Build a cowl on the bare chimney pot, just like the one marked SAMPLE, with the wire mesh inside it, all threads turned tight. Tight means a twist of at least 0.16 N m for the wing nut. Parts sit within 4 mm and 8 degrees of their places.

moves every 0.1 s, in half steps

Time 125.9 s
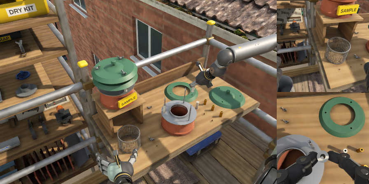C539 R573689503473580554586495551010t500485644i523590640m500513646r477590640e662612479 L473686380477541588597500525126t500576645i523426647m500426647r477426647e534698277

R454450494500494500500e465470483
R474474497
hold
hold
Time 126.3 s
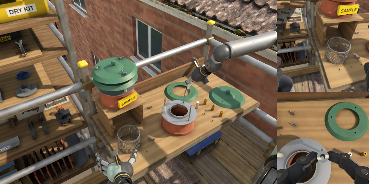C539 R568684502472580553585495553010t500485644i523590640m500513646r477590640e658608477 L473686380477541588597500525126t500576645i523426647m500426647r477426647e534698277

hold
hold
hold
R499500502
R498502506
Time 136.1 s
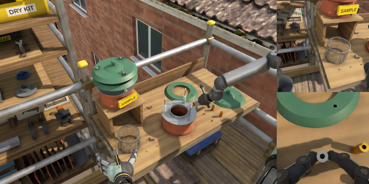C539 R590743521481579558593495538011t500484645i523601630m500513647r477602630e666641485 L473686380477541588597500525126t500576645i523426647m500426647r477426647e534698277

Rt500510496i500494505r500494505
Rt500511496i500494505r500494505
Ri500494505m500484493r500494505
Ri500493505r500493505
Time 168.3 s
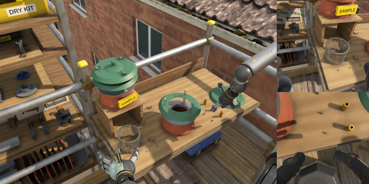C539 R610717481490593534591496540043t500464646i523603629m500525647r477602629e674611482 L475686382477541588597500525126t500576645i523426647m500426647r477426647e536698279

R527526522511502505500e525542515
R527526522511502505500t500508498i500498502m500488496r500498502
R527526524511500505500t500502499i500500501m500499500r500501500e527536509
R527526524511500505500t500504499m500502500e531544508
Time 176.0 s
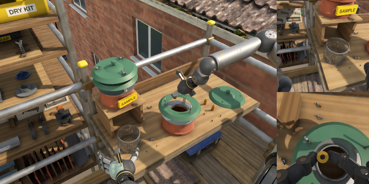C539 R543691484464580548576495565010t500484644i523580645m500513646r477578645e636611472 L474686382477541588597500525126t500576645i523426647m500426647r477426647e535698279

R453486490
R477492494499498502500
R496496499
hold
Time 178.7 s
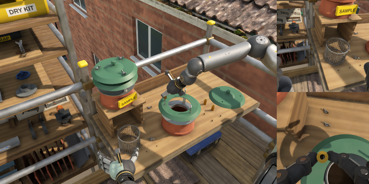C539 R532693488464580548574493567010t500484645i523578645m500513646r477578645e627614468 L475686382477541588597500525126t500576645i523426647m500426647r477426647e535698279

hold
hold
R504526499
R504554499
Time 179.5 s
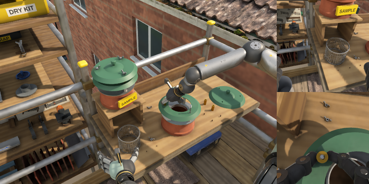C539 R532706488464580548574493567010t500484645i523578645m500512646r477578645e625621469 L474686382477541588597500525126t500576645i523426647m500426647r477426647e535698279

R504500499
hold
Rt500508497i500499500m500488495
Rt500503499i500499500m500496498
Rt500499500i500501500m500501500
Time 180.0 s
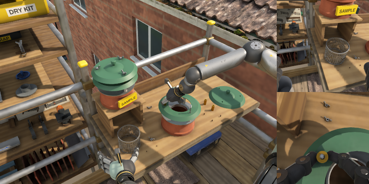C539 R532706488464580548574493567012t500484645i523577645m500513646r477578645e625621469 L475686382477541588597500525126t500576645i523426647m500426647r477426647e535698279

Ri500501500
Rt500499500
Rt500499500m500501500
Rt500497500m500503500
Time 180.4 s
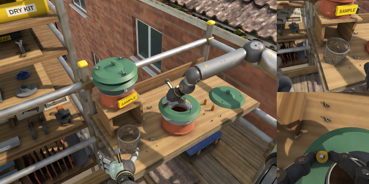C539 R532706488464580548574493567015t500482645i523579645m500514646r477578645e625621469 L475686382477541588597500525126t500576645i523426647m500426647r477426647e535698279

Rt500493500i500508496m500507500r500508496
Ri500514492r500516491
Rt500497500i500516490r500517490
Ri500513491r500515490
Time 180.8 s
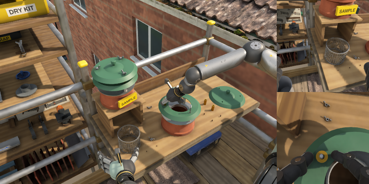C539 R532706488464580548574493567026t500476645i523592637m500521646r477593637e625621469 L475686382477541588597500525126t500576645i523426647m500426647r477426647e535698279

Ri500511492r500510492
Ri500508494r500507494
Ri500505496
hold
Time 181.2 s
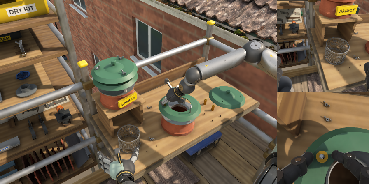C539 R532706488464580548574493567027t500476645i523602630m500521646r477601630e625621469 L475686382477541588597500525126t500576645i523426647m500426647r477426647e535698279

R507496498
R524482486r500501499
R545470479500502500500t500498500m500502500
R570474494500504500500m500503500e542472520
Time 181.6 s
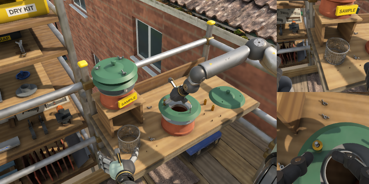C539 R537703485464580548574493567027t500476645i523602629m500521646r477602629e628619470 L474686382477541589597500525126t500576645i523426647m500426647r477426647e535698279

R587486517500508500500
R598496534500510500500
R603500540500510500500
R605500540499510502500
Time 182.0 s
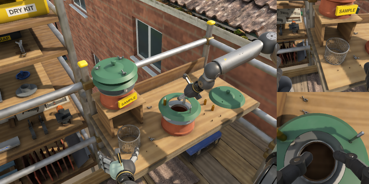C539 R559702492468580551579493561031t500475645i523602630m500524646r477602629e644615478 L475686382477541588597500525126t500576645i523426647m500426647r477426647e536698279

R606500538500510500500
R604502536500512500500
R604508536500512500500e587502517
R603516540500512500500
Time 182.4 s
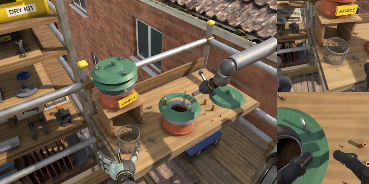C539 R582703500471579554584494554031t500475645i523602630m500524646r477602629e664616483 L475686382477541589597500525126t500576645i523426647m500426647r477426647e536698279

R601526539500512500500
R596538536499512502500
R593554533500512500500
R581568530500512500500
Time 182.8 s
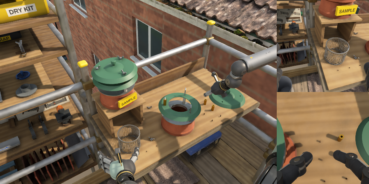C539 R600711507475579555588494548031t500475645i523602630m500524646r477602629e682622485 L475686382477541589597500525126t500576645i523426647m500426647r477426647e535698279

R570580525500512500500e555560504
R560586522501510502500e549566503
R557586519501510502500e543564501
R545570516500508500500e532552498
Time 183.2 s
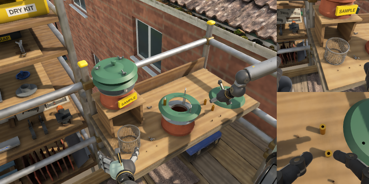C539 R615732512480579557592495540031t500475645i523602630m500524646r477602629e693636485 L475686382477541588597500525126t500576645i523426647m500426647r477426647e535698279

R534554511500506500500e523540498
R519528505e513518499
hold
hold
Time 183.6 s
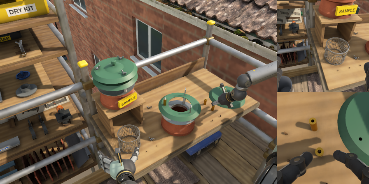C539 R618737514481579558592495538031t500475645i523602630m500524646r477602629e697640485 L475686382477541588597500525126t500576645i523426647m500426647r477426647e536698279

hold
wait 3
R499498498
hold
hold
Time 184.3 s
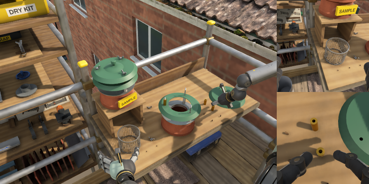C539 R617737513481579558592495538031t500475645i523602630m500524646r477602629e696640485 L475686382477541588597500525126t500576645i523426647m500426647r477426647e536698279

hold
R498516508
R493534513t500502500m500499500
R493538511t500501500
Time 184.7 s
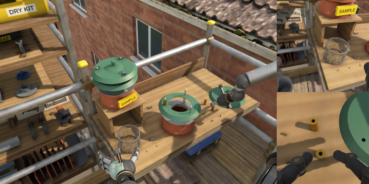C539 R616741515481579558592495538031t500475645i523602630m500524646r477602629e695642485 L475686382477541588597500525126t500576645i523426647m500426647r477426647e536698279

R498532508t500504499i500499501m500494499r500499501
R501528502t500501500i500500499m500499500r500501500
R502524501t500501500m500499500
R500514500t500505499i500499500m500494499r500498502
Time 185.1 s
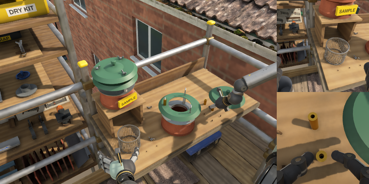C539 R616747516481579558592495538026t500477645i523601631m500521646r477603629e693645486 L475686382477541588597500525126t500576645i523426647m500426647r477426647e536698279

Rt500501500i500503498m500500501r500499501
R502500499t500503499m500496499r500499501
Rt500500501m500500501r500501499
Rt500504500m500496500
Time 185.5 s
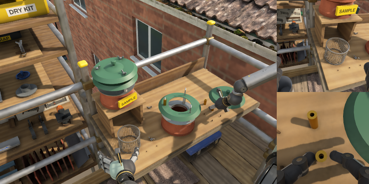C539 R616748516481579558592495538021t500479644i523600631m500518646r477602629e692645486 L475686382477541588597500525126t500576645i523426647m500426647r477426647e536698279

hold
Rt500504500m500495500
Rt500504500m500496500
Rt500501500m500496500
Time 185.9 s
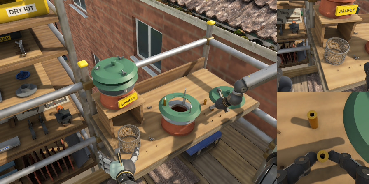C539 R616748516481579558592495538014t500482645i523601631m500515647r477603629e692645486 L475686382477541588597500525126t500576645i523426647m500426647r477426647e536698279

Rt500501500m500497499
Rt500505498i500499500m500491496r500496503
Rt500509496i500496503m500486493r500494505
Rt500510496i500493505m500485494r500494505
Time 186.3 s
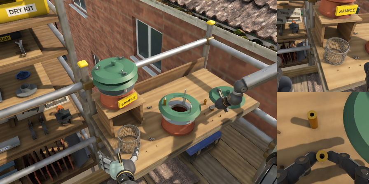C539 R616748516481579558592495538011t500483644i523597634m500512646r477600631e692645486 L475686382477541588597500525126t500576645i523426647m500426647r477426647e536698279

Rt500510496i500494504r500494505
Ri500497502r500494505
Ri500499500r500493505
Rm500486494r500493504
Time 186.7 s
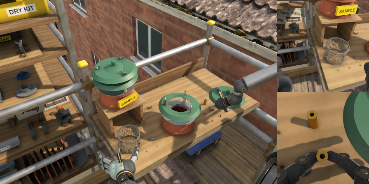C539 R616748516481579558592495538011t500484644i523587641m500512646r477593637e692645486 L475686382477541588597500525126t500576645i523426647m500426647r477426647e536698279

Ri500502499r500493504
R501494498r500493504
R501476498r500493504
R496454499r500493504
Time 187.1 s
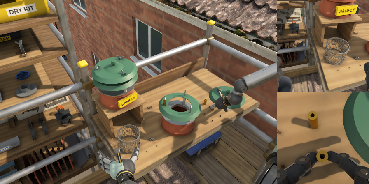C539 R616746516481579558592495538011t500484644i523588641m500512646r477584642e693644486 L475686382477541588597500525126t500576645i523426647m500426647r477426647e536698279

R481442493
R464436488500496500500
R448428484500494500500e459466508
R441418482500494500500e451460506
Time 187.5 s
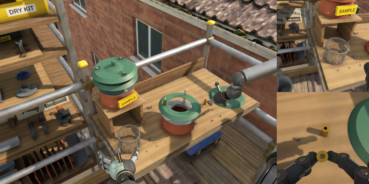C539 R609733514479579557591495540011t500484644i523589640m500512646r477580645e689639486 L475686382477541588597500525126t500576645i523426647m500426647r477426647e536698279

R437412479500492500500e447456505
R437414479500492500500
R435414479500492500500
R435416479500494500500
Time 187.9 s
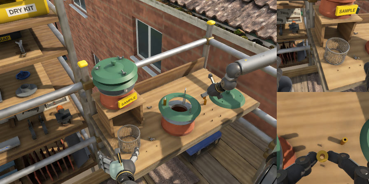C539 R594714510475579556589495546011t500484644i523589640m500512646r477579645e679630487 L475686382477541588597500525126t500576645i523426647m500426647r477426647e536698279

R435416481500494500500
R433418480500492500500e444440485
R429422477500492500500e437434479
R428428477500492500500e434444476
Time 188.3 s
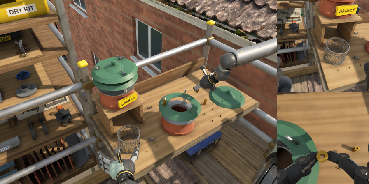C539 R580697506473579555586495550011t500484644i523589640m500512646r477579645e667618484 L475686382477541588597500525126t500576645i523426647m500426647r477426647e536698279

R433446478500494500500e439450473
R448464484500496500500e450460476
R472482490
R495494497
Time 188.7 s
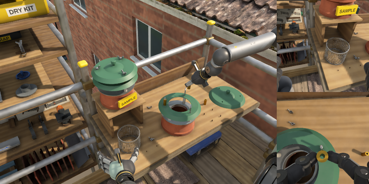C539 R568689502471579554585495553011t500484644i523589640m500512646r477579645e656609479 L474686382477541588597500525126t500576645i523426647m500426647r477426647e536698279

hold
hold
hold
hold
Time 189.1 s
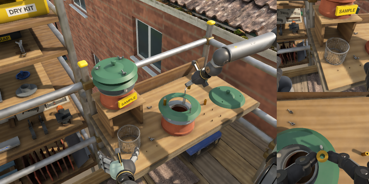C539 R568689502471579554585495553011t500484644i523589640m500512646r477579645e657609479 L475686382477541588597500525126t500576645i523426647m500426647r477426647e536698279

R499500502
R498500506
R498500508
R497502510502498499500
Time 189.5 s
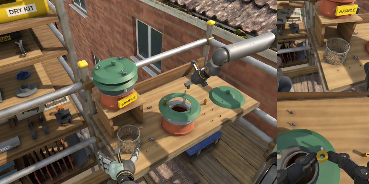C539 R567689503471579554585495553011t500484644i523589640m500512646r477579645e656610479 L475686382477541588597500525126t500576645i523426647m500426647r477426647e536698279

R497502510
R497500510
R498500508
R498502508501500498500
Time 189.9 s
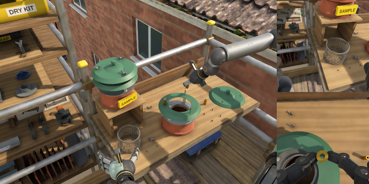C539 R566690505471579554584494553011t500484644i523589640m500512646r477579645e655610479 L475686382477541588597500525126t500576645i523426647m500426647r477426647e536698279

R498502508
R498504508
R498506508
R498508506502500501500
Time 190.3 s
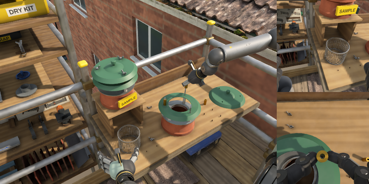C539 R564691507472579554584493553011t500484644i523589640m500512646r477579645e654611479 L475686382477541588597500525126t500576645i523426647m500426647r477426647e536698279

R501508502
R502510499
R504508499
R504506499
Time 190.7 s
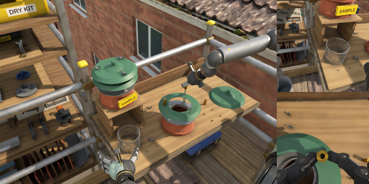C539 R564693507472579555584492553011t500484644i523589640m500512646r477579645e653613480 L475686382477541588597500525126t500576645i523426647m500426647r477426647e536698279

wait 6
R504498501
hold
hold
hold
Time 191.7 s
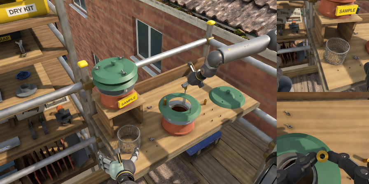C539 R564694508472579555584492553011t500484644i523589640m500512646r477579645e653613480 L475686382477541588597500525126t500576645i523426647m500426647r477426647e536698279

R504526499
R504554499
R504562499
R502550501
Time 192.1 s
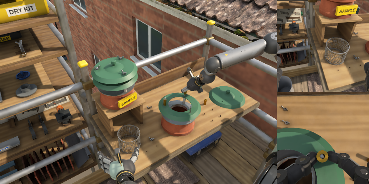C539 R564704508472579555584492553011t500484644i523589640m500512646r477579645e652618481 L475686382477541588597500525126t500576645i523426647m500426647r477426647e536698279

R502528499
hold
hold
hold
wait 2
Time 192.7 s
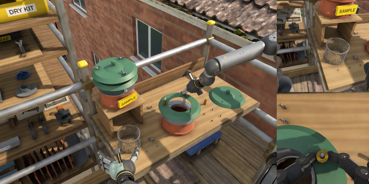C539 R564706507472579555584492553010t500484644i523589640m500512646r477579645e651620481 L475686382477541588597500525126t500576645i523426647m500426647r477426647e536698279

Rt500505498m500493497r500499500
Rt500499500m500499500r500499500
Rm500501500r500501500
Rt500499500r500501500
Rt500499500m500501500
Rt500499500
